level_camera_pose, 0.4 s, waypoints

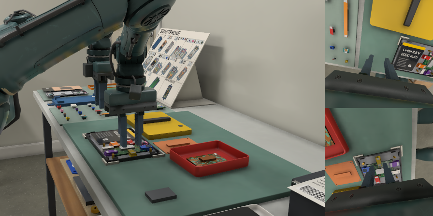R -68 294 831, 0 100 0, -91 0 -42, 25. L -171 256 1045, 0 100 0, 42 0 -91, 32. Base. Camera 341, 0 25 97, 100 -2 0
R483573458500600500409500458025 L457564511500600500542500409032 B500500500

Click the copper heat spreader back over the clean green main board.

R498570466501600500409501458069
